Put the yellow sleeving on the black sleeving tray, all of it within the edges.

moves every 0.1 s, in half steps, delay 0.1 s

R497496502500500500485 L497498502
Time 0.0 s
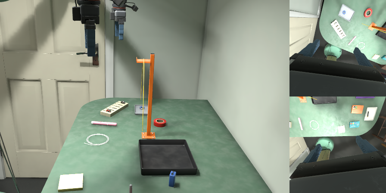C520 R462540452500600500526500403110e369505368 L468551604500600500526500403110e378467690

R504502535504508492500 L497496502
R516510583510524480471
R524516616514532472500
R525516624515534471486
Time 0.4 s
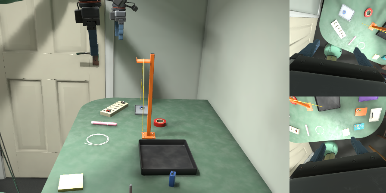C520 R465542463509599504514503401081e372506369 L468551604500600500526500403110e378467690

R527518623516534472500
R528518625517536469486e571502546
R528518618517534469500e575504551
R527516620517534469485
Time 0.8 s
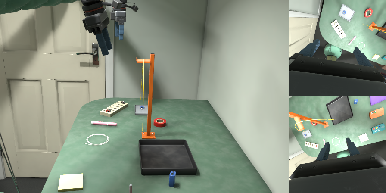C520 R471547490532594509490513401053e384507376 L468552604500600500526500403110e378467690

R528518618515534471500
R532520620517536469496
R535520617517536469500
R535522614515534471500
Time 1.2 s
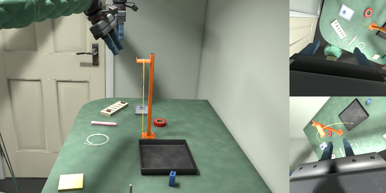C520 R478552515554584509469529409034e402510390 L468551604500600500526500403110e378467690

R538526612514534469500e592536606
R542530604514534469500
R542528581513530475500
R536526550510522480500
